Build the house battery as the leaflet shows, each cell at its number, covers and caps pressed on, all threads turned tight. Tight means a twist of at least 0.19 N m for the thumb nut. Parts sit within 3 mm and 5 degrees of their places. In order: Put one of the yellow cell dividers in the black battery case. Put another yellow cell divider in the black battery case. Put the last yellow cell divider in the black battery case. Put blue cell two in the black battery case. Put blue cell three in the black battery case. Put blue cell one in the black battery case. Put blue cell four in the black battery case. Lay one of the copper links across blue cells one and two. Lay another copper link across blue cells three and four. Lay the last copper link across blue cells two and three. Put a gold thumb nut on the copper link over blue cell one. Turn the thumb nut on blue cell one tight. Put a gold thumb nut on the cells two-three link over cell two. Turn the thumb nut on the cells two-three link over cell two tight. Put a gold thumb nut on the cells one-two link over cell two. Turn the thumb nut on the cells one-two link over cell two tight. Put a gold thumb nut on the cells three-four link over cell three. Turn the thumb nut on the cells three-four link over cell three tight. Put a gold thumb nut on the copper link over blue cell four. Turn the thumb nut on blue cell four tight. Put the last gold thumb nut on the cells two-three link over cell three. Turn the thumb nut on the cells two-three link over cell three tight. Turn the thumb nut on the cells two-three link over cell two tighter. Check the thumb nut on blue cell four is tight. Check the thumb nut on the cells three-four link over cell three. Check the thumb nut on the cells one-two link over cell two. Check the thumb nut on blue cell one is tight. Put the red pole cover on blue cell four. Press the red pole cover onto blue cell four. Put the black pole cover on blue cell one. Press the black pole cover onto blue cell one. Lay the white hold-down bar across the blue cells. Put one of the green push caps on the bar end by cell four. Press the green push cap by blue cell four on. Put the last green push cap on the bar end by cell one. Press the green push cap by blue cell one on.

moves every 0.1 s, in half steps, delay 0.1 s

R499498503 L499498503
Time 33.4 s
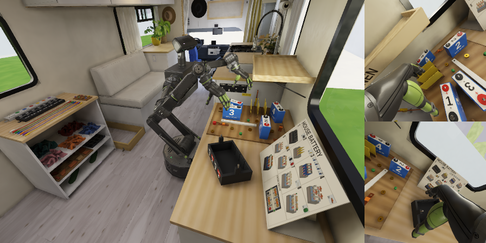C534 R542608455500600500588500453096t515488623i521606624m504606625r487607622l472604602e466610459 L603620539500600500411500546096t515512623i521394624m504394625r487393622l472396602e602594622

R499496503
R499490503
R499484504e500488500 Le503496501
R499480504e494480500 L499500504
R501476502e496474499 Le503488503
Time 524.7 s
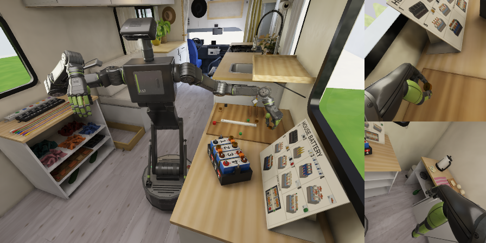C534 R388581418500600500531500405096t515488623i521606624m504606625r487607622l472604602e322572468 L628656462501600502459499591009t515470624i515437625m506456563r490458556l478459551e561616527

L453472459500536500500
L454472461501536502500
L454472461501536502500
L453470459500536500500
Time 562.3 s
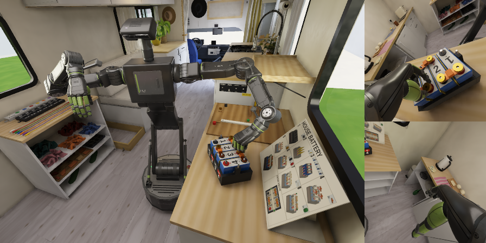C534 R388581417500600500531500405096t515488623i521606624m504606625r487607622l472604602e322572468 L564643403501600501599499515002t502465624i527441626m506455569r490459562l478460556e577563468

Lt499503499i502497499
Lt504506500i495494500
Lt511507500i489493500
Lt514506500i487494500
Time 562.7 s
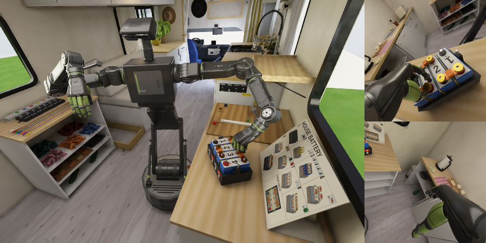C534 R388581417500600500531500405096t515488623i521606624m504606625r487607622l472604602e322572468 L564643403501600501599499515009t502470624i527436626m506455569r490459562l478460556e577563468

Lt510501499i490499499
Lt506494498i496507498
Lt502487497i500513497
Lt502485497i502515497
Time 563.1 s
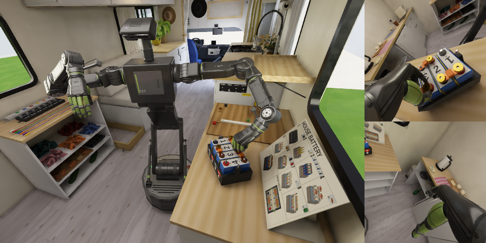C534 R388581418500600500531500405096t515488623i521606624m504606625r487607622l472604602e322572468 L564643403501600501599499515010t515471623i516435625m506455568r490459562l478460556e577563468

Lt498487497i502514497
Lt498487497
Lt497486497i503514496
Li504515496
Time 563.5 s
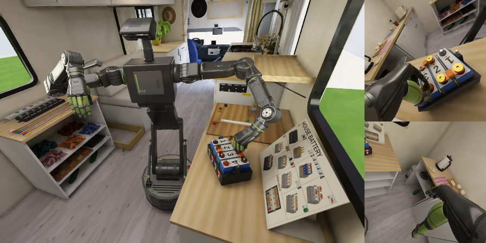C534 R388581418500600500531500405096t515488623i521606624m504606625r487607622l472604602e322572468 L564643403501600501599499515008t512469624i517436625m506455568r490459562l478460556e577563468

Lt498484497i505515496
Lt498484497i503515496
Lt500483497i502516496
Lt502483497i500515495
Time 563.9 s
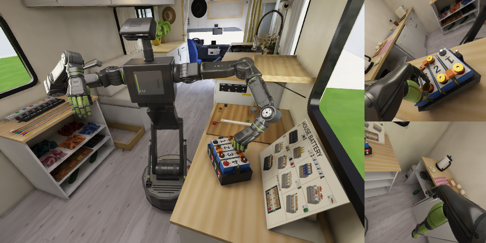C534 R388581418500600500531500405096t515488623i521606624m504606625r487607622l472604602e322572468 L564643403501600501599499515005t505467624i524439626m506455569r490459562l478460556e577563468

Li498515495
Lt497499500i503500500
Lt496502500i504498500
Lt497503500i503497500
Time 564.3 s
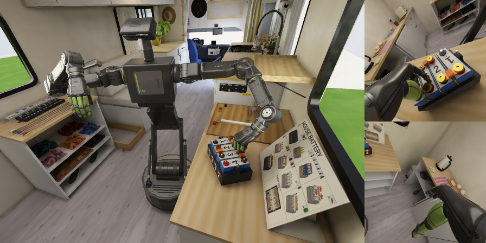C534 R388581418500600500531500405096t515488623i521606624m504606625r487607622l472604602e322572468 L564643403501600501599499515002t501465624i528441626m506455569r490459562l478460556e577563468

Lt502505500i498494500
Lt508507500i491493500
Lt513507500i487493500
Lt512503499i489497499
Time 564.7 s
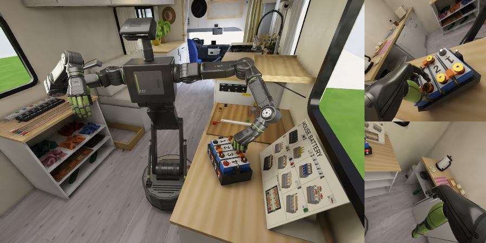C534 R388581417500600500531500405096t515488623i521606624m504606625r487607622l472604602e322572468 L564644403501600501599499515013t507472625i522433626m506455569r490459562l478460556e577563468

Lt508497499i494504499
Lt504489498i499511498
Lt502485497i501515497
Lt498486497i502515497
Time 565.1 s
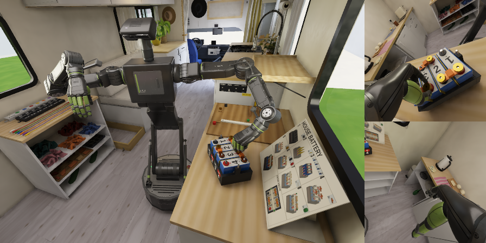C534 R388581418500600500531500405096t515488623i521606624m504606625r487607622l472604602e322572468 L564643403501600501599499515010t515470624i516436625m506455568r490459562l478460556e577563468

Li502514496
Lt498486496i503514495
Lt498485496i504515495
Lt498484496
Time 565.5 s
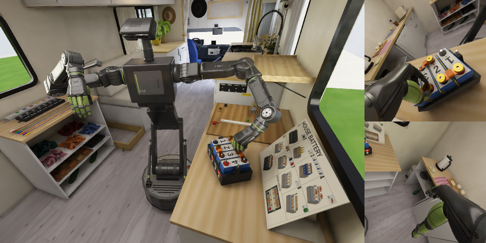C534 R388581418500600500531500405096t515488623i521606624m504606625r487607622l472604602e322572468 L564643403501600501599499515009t511469624i518437625m506455569r490459562l478460556e577563468

Lt498484497i503515496
Lt499483497i502516496
Lt500483497
Lt502483497i499515495
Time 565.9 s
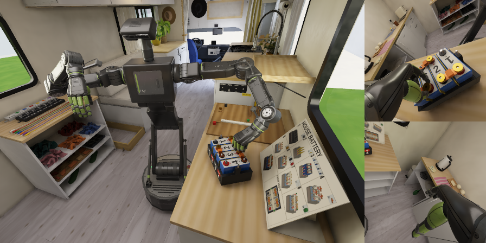C534 R388581418500600500531500405096t515488623i521606624m504606625r487607622l472604602e322572468 L564643403501600501599499515004t504466624i525440626m506455569r490459562l478460556e577563468

Lt497497500i503502500
Lt496500500i505499500
Lt496502500i504498500
Lt500503499i500496499
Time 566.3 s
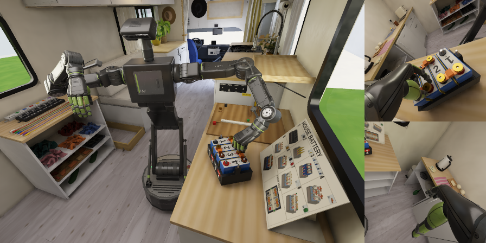C534 R388581417500600500531500405096t515488623i521606624m504606625r487607622l472604602e322572468 L564643403501600501599499515004t500466625i530441626m506455569r490459562l478460556e577563468

Lt506506500i494493500
Lt511507499i488492500
Lt513506500i487494500
Lt509500499i491501499
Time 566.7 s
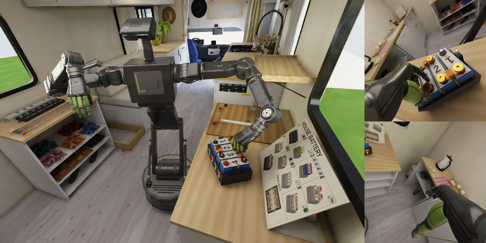C534 R388581418500600500531500405096t515488623i521606624m504606625r487607622l472604602e322572468 L564643403501600501599499515014t510473624i519432625m506455569r490459562l478460556e577563468

Lt505492498i497509498
Lt503486497i501515497
Lt499485497i502516497
L499498503
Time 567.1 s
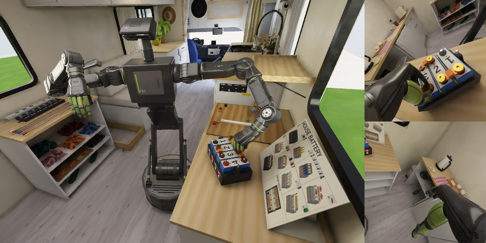C534 R388581418500600500531500405096t515488623i521606624m504606625r487607622l472604602e322572468 L564643403501600501599499515010t514470624i515435625m506455568r490459562l478460556e577563468

Lt498486497i503515496
hold
Lt498485496i503515495
Li503515495
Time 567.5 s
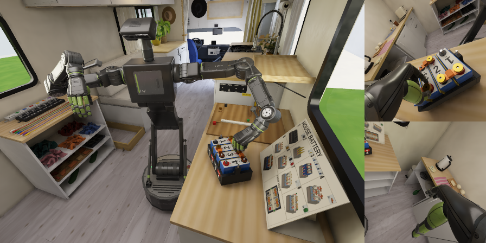C534 R388581418500600500531500405096t515488623i521606624m504606625r487607622l472604602e322572468 L564643403501600501599499515009t512470624i518436626m506455568r490459562l478460556e577563468

Lt498484496i503515495
Li502515495
Lt501484497
Lt498499500i502502500
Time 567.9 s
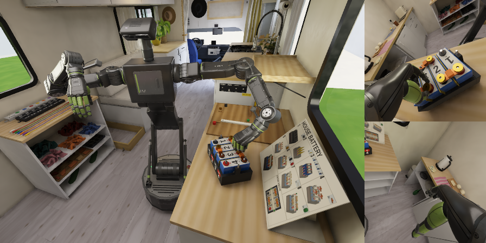C534 R388581417500600500531500405096t515488623i521606624m504606625r487607622l472604602e322572468 L564643403501600501599499515006t506467624i522438625m506455569r490459562l478460556e577563468

Lt498501500i503499500
Lt497503500i504497500
Lt499503500i502497500
Lt503504500i497496500
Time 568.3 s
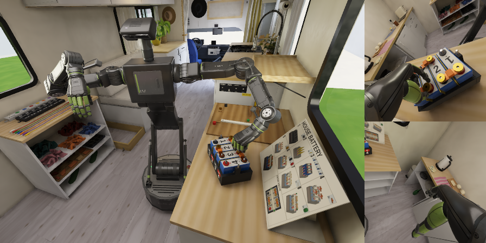C534 R388581417500600500531500405096t515488623i521606624m504606625r487607622l472604602e322572468 L564644403501600501599499515010t503470624i526435626m506455569r490459562l478460556e577563468

Lt508504500i493497500
Lt510504500i490497500
Lt508501500i493500500
Lt504494499i496506499
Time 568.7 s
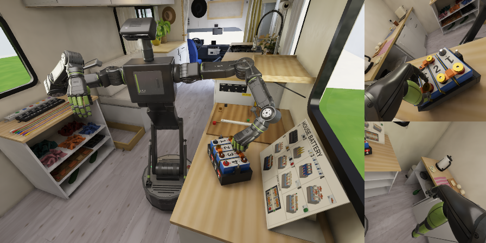C534 R388581418500600500531500405096t515488623i521606624m504606625r487607622l472604602e322572468 L564644403501600501599499515016t513474624i516432626m506455568r490459562l478460556e577563468

Lt502487497i500513497
Lt502484496i502516496
Lt498486497
hold
Li502514496
hold
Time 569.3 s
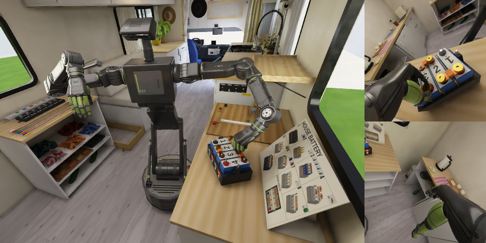C534 R388581418500600500531500405096t515488623i521606624m504606625r487607622l472604602e322572468 L564644403501600501599499515009t513470624i516436625m506455568r490459562l478460556e577563468

hold
hold
Lt499486496i502514496
hold
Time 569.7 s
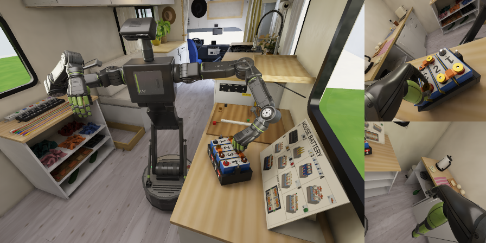C534 R388581418500600500531500405096t515488623i521606624m504606625r487607622l472604602e322572468 L564644403501600501599499515009t513470624i516436625m506455568r490459562l478460556e577563468

hold
Lt500501500i501500500
Lt500504500i502497500
Lt499504500i501496500
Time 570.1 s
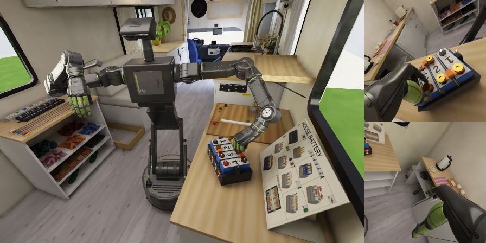C534 R388581418500600500531500405096t515488623i521606624m504606625r487607622l472604602e322572468 L564643403501600501599499515012t512471624i518434626m506455568r490459562l478460556e577563468

Lt500503500
Lt502502500i498498500
Lt503501500i497500500
hold
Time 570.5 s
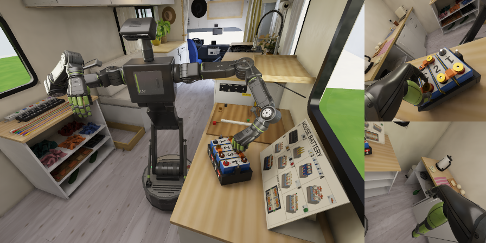C534 R388581417500600500531500405096t515488623i521606624m504606625r487607622l472604602e322572468 L564644403501600501599499515016t513474624i517432626m506455569r490459562l478460556e577563468

Lt502496499i499504499
Lt501489498i500511498
Lt502484497i501515497
Lt498486497i502516496
hold
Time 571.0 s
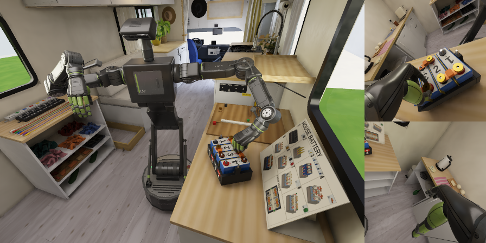C534 R388581418500600500531500405096t515488623i521606624m504606625r487607622l472604602e322572468 L564644403501600501599499515010t515470624i515435625m506455568r490459562l478460556e577563468

hold
hold
hold
hold
hold
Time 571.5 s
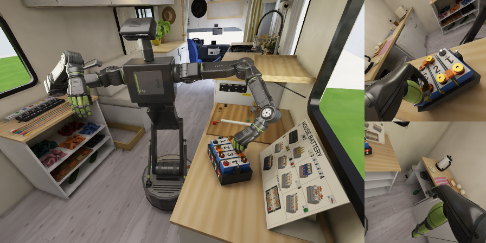C534 R388581417500600500531500405096t515488623i521606624m504606625r487607622l472604602e322572468 L564643403501600501599499515010t514470624i516436626m506455568r490459562l478460556e577563468

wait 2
Lt502487496i502513496
Lt501493498i501507498
Lt500502500i501499500
Lt499505500i500496500
hold
Lt500502500
Lt501501500i499499500
